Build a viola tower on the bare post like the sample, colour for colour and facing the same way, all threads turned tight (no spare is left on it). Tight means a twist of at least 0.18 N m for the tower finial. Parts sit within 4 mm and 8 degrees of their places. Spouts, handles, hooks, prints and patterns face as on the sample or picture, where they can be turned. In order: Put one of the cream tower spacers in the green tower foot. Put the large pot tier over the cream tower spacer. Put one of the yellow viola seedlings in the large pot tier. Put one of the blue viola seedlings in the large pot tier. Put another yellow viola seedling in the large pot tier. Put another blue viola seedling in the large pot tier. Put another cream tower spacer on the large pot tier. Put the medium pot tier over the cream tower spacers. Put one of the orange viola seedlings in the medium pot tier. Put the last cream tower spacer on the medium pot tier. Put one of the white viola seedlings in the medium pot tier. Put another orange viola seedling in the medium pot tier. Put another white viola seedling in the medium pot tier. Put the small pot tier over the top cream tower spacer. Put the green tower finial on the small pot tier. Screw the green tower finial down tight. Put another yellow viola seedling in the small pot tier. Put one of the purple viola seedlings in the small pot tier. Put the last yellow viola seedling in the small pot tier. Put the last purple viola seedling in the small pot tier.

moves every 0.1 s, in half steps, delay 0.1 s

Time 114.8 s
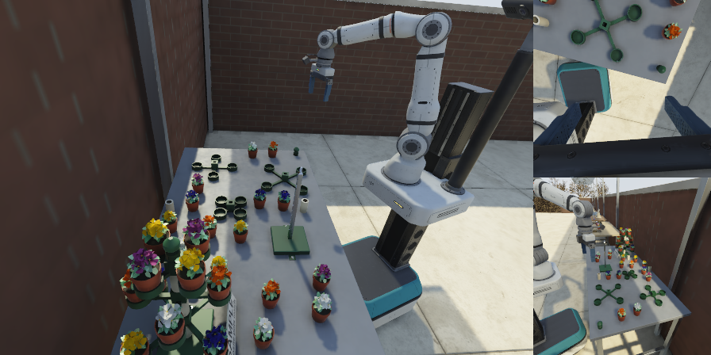C534 R564594563500600500458500591110e639516513

hold
R500494500
R500482500e500482500
R500464500e500464500
R500450500e500452500
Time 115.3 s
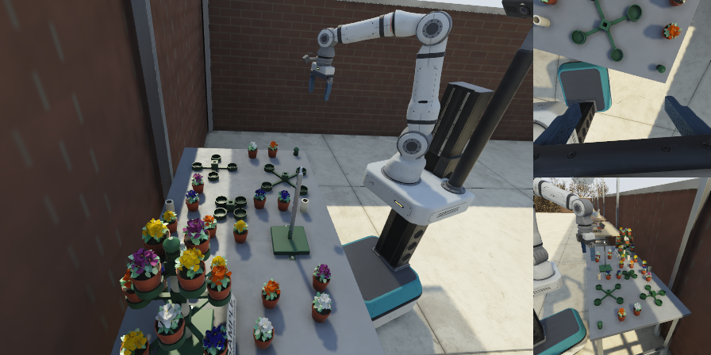C534 R564591563500600500458500591110e640515513

R500446500e501454499
R500448500e501456499
R500454500e500456500
R500456500e500456500
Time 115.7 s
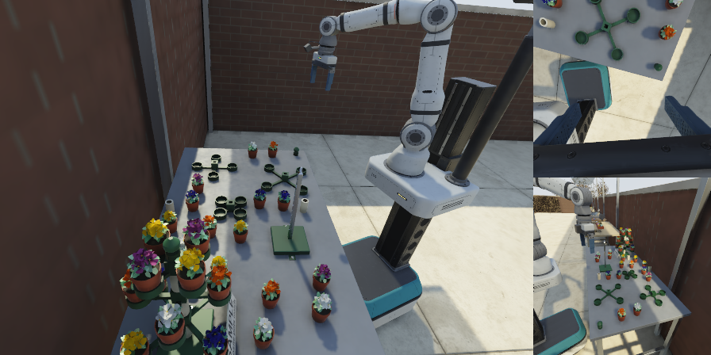C534 R564581563500600500458500591110e640506512

R500460500e500456500
R500472500e499458501
R500488500
hold
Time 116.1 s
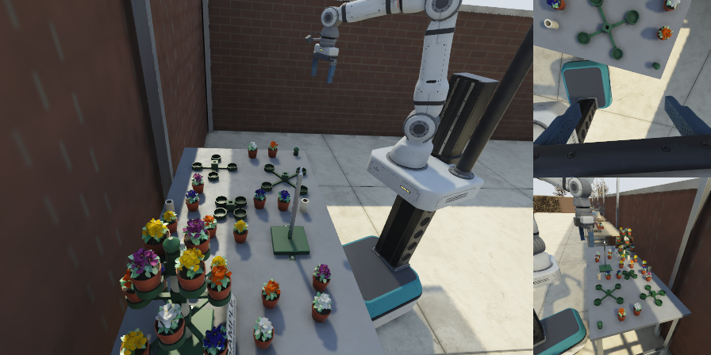C534 R564574563500600500458500591110e639496513

hold
hold
hold
R499514489501506499500
R498530476503514494500
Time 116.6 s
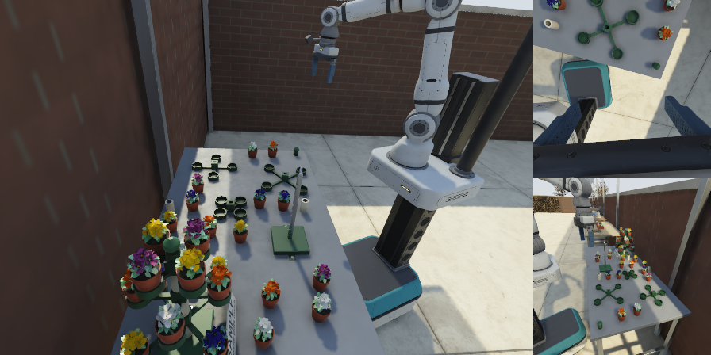C534 R564574563500600500458500591110e639496513

R497550462502520491500
R495560455504526490460
R496568448504532487460
R496570445504536484460
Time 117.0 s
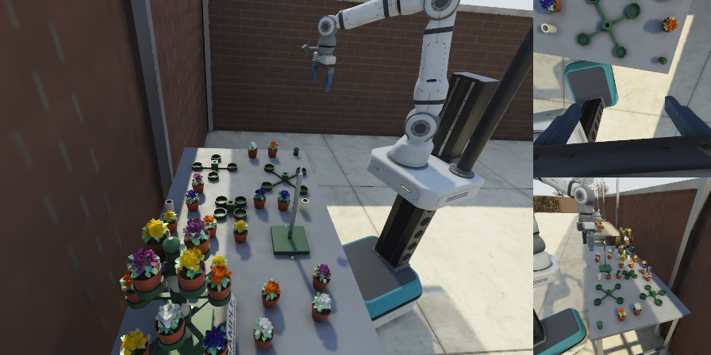C534 R563583556505600502470500595110e638496512

R495570446501536484460
R495566449501536484464
R498560452499536486500
R499556453499536486500
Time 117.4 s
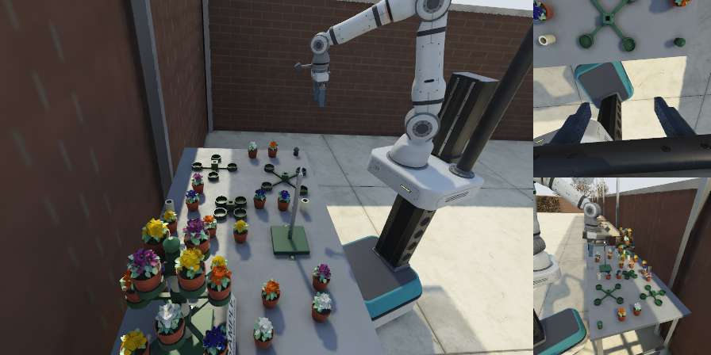C534 R562597546516599501494500600078e630498513

R498554455498536485500
R497550456498536485500
R497548459497536486500
R497546459495536487500
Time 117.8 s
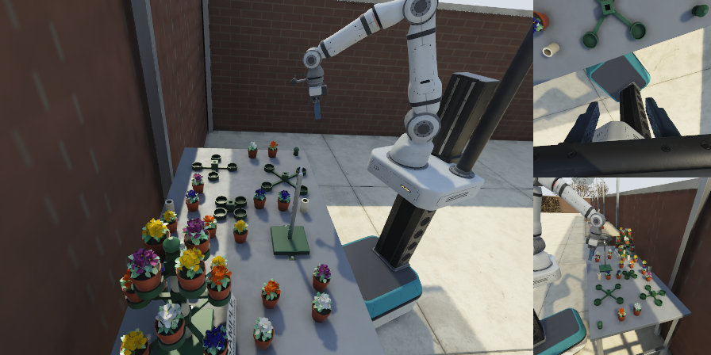C534 R562608536526596495520499598060e621501514

R497546459494536486500
R495546461494536486500
R495544461492536488500
R497544462492536488500
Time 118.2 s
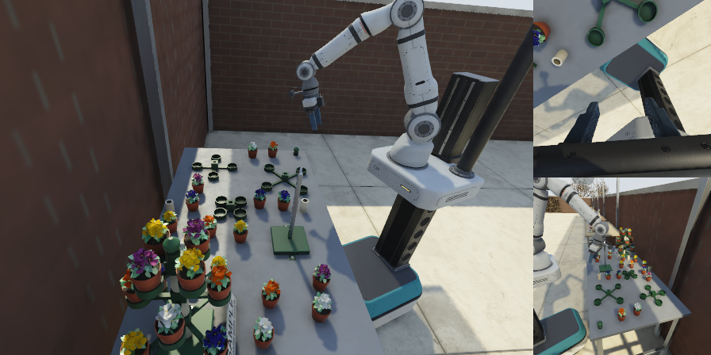C534 R561617528533593485543499590060e612505515

R497542462490536488500
R495544461490536488500
R494542459488538489500
R494544459490536491500
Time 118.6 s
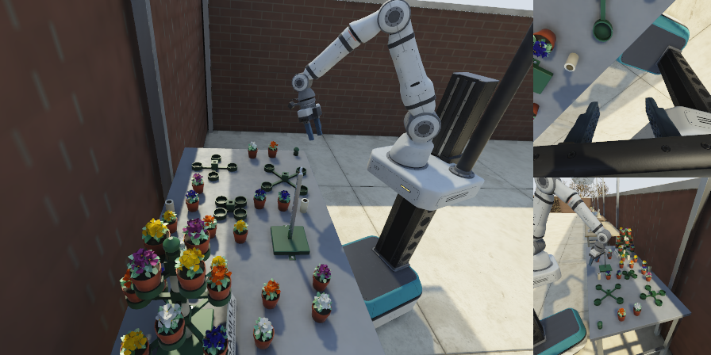C534 R560626520535589471564500576060e604510518

R492544458490536491500
R492546458488536492500
R491546457485538492500
R491548457485536492500
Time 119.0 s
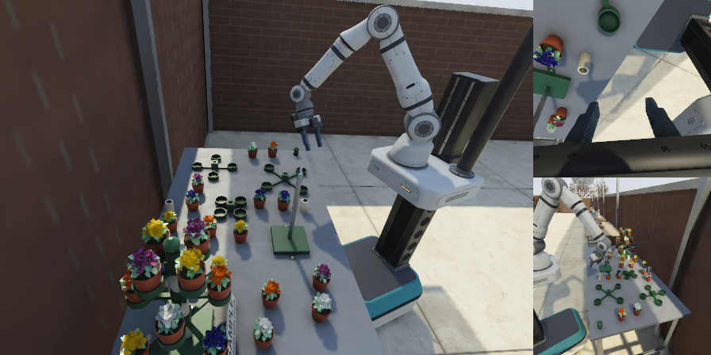C534 R559635512532584456582499558060e597515520

R489550455487536494500
R489554452486536495500
R491556451487538496500
R489560450486536498500
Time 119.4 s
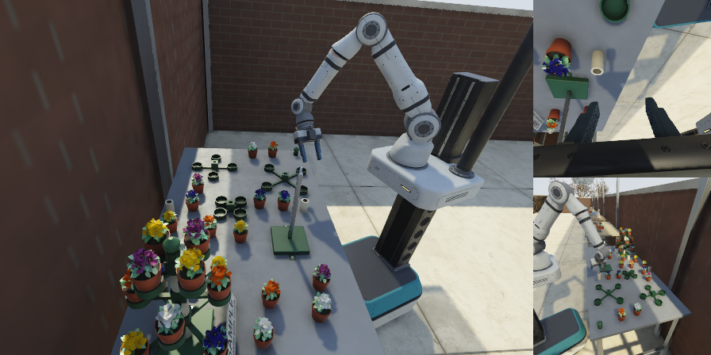C534 R557646502523577441593500536060e590521522

R486564444486536498500
R485568443486536498500
R486568444486534498500
R488564448486532501500
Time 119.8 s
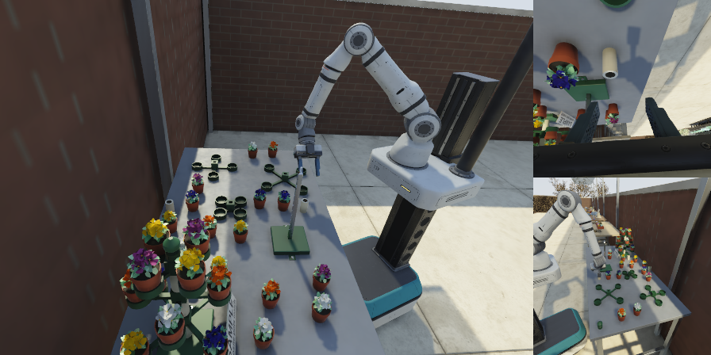C534 R555658491508570429599499511060e581530523

R489554455490526502500
R490540466493518502500
R495522482496510502500
hold
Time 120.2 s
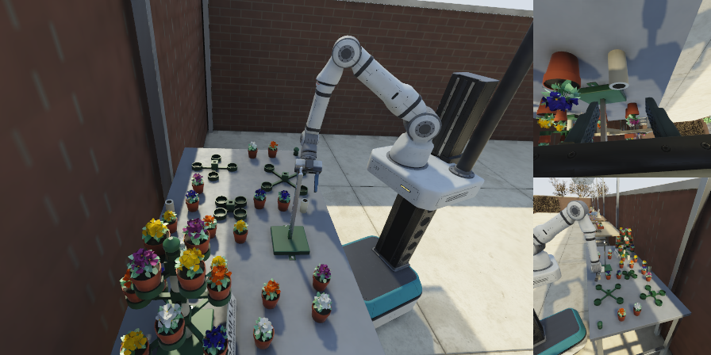C534 R552670482495565424600500493060e573541522

hold
hold
hold
R498510496
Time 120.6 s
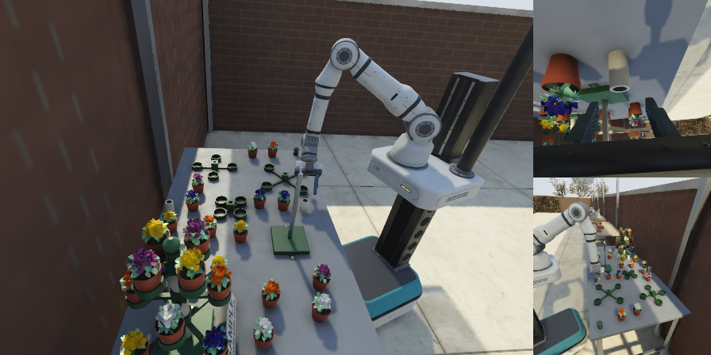C534 R552671482493564424600500491060e572542522

R497520489
R496532483
R496536480
R498540482
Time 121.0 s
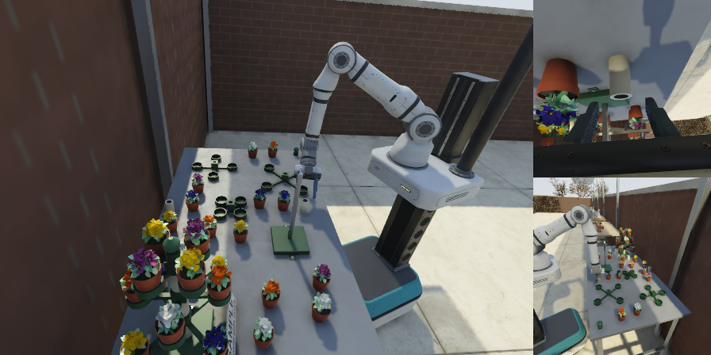C534 R552675479494564424600500491060e570545521

R498538482
R498532485
R498522490500500500460
R498514496500500500460
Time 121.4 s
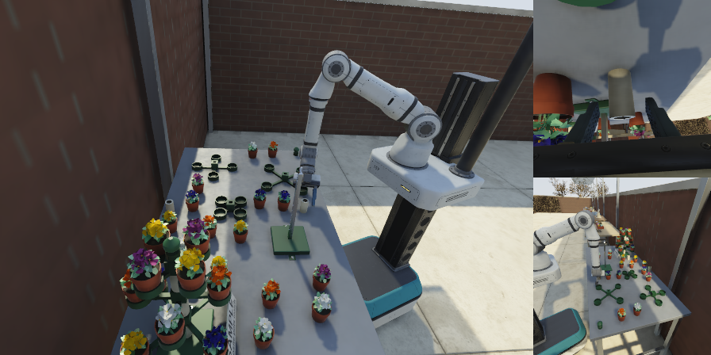C534 R551682476494564423600500492060e566552519

R500508497500500500460
R500502497500500500460
R501500499500500500460
R500498500500500500462
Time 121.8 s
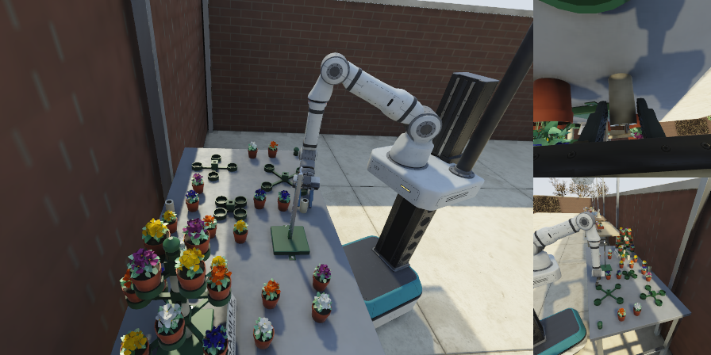C534 R551684475494564423600500492030e565554518

R501500501
R500500500
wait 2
R500480500
R500456500
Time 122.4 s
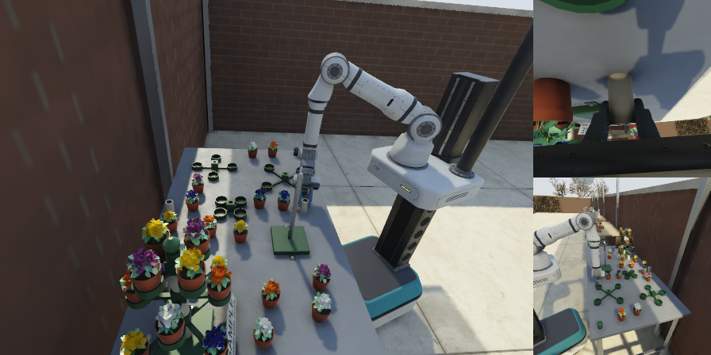C534 R551684475494564423600500492029e565554518

R498426493500498500500
R495410485500494500500
R489396474500492500500
R486392465500492500500
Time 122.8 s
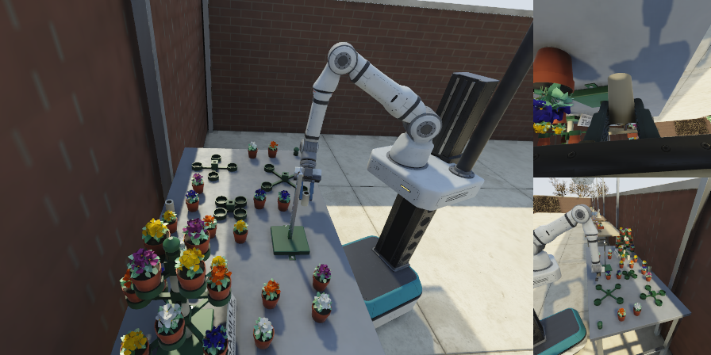C534 R551671474495564424600500493029e571542516

R483390460500490500500
R481390456500488500500
R479390451499488501500
R481392450497488500500
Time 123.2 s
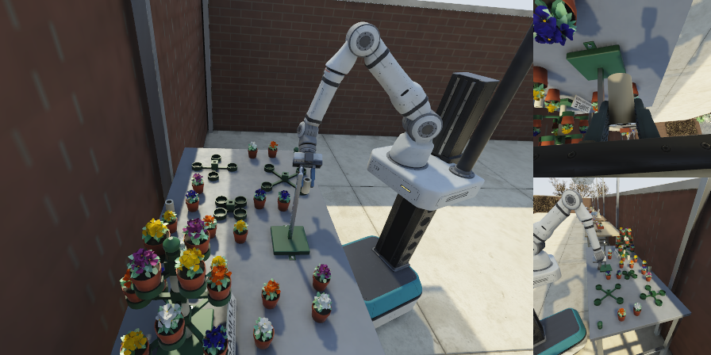C534 R548650466500565424600500500029e583526508

R481394450499486499500
R479396449500486500500
R479396446500488500500
R481396444499490501500
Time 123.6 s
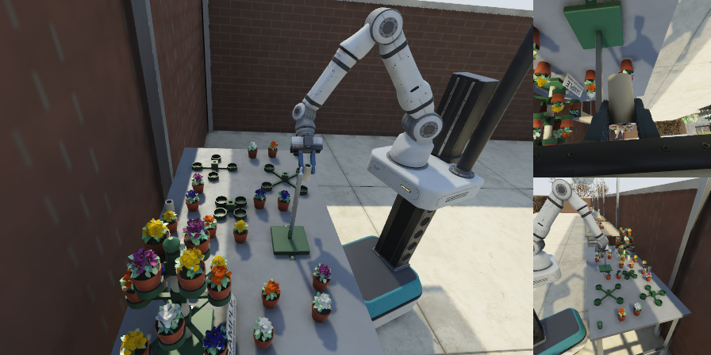C534 R544628456507565424600500509029e594515501

R479398440497490500500
R477404436499492499500
R476418432499494499500
R474434430500496500500
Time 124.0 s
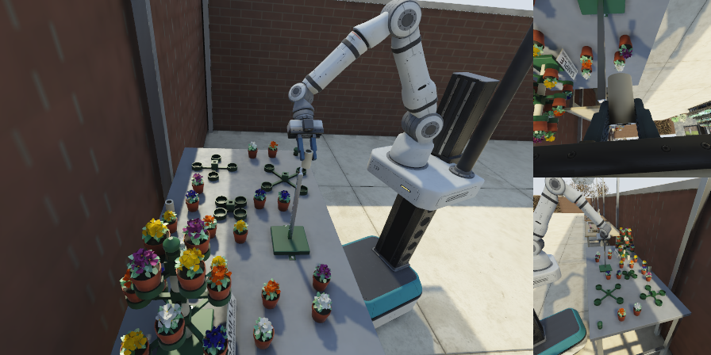C534 R540608444512564425599500516029e602509496

R474460436
R478480447
R486494471
R495498490
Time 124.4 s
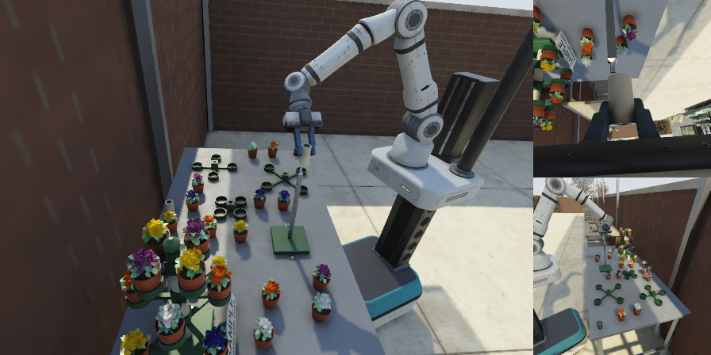C534 R535599431514565425598499518029e603510491

R500498500499500501500
hold
R500500500
R497506500
